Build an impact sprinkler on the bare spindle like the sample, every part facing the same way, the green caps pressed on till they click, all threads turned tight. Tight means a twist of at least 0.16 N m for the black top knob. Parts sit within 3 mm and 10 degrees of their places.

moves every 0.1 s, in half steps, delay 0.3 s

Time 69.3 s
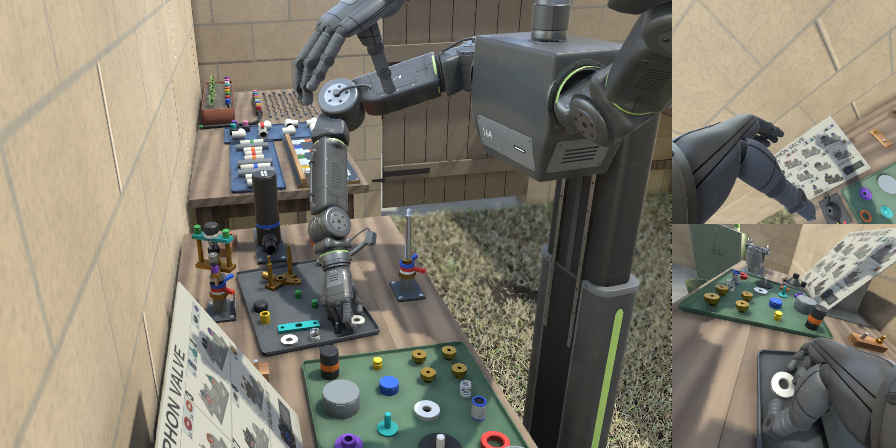C524 R506669506536593492477500403025t514513591i513565591m505537562r491534555l482533550e502579587 L502536420500600500596500528080t513510603i518411604m503410605r489410602l476412586e596516422

Rt499496500i500495500
Rt499499500i499500500
Rt500502499i500498499m500500499r500500499
Rt500506499i500497498m500500497r500500497l501500498
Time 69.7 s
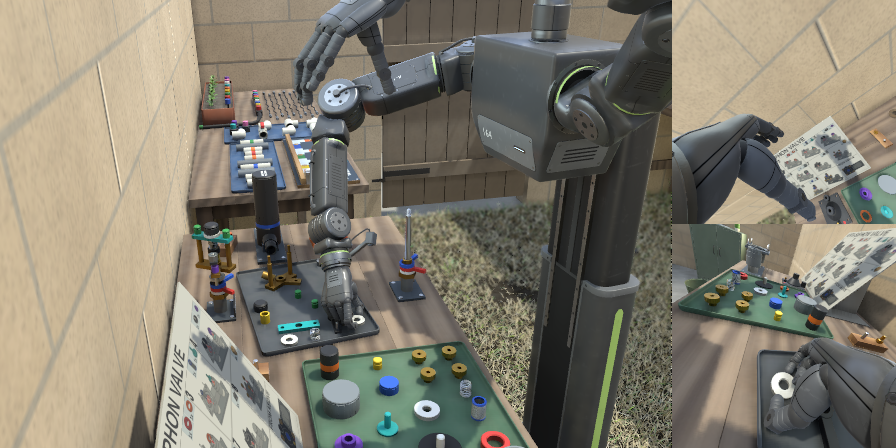C524 R507669506536593492477500403018t514517590i514559591m505537562r491534555l482533550e502579588 L502536420500600500596500528080t513510603i518411604m503410605r489410602l476412586e596516422

R502498502t500507499i501495498
R502490502t500506499i501493498m500500497
R502480502498498500500t500505499i501494499m500500497r500500498l501500498
R503464505498492500500t500502499i501496499r500500498
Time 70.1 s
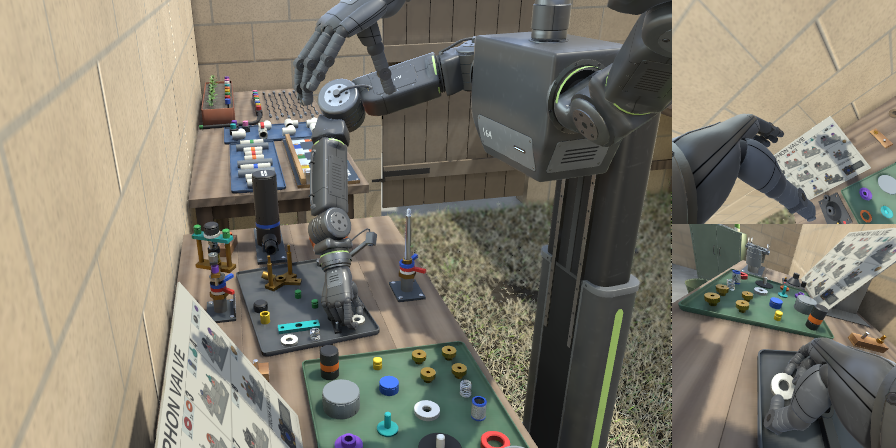C524 R507669506536593492477500403017t514517590i514558591m505537561r492534554l482533549e502579588 L502536420500600500596500528080t513510603i518411604m503410605r489410602l476412586e596516422

R507446507500482500500m500500497r500500498l500500498
R512424512500468500500r500501498e491460515
R516402515500454500500i500496499l500501499
R521376520500440500500t499502499
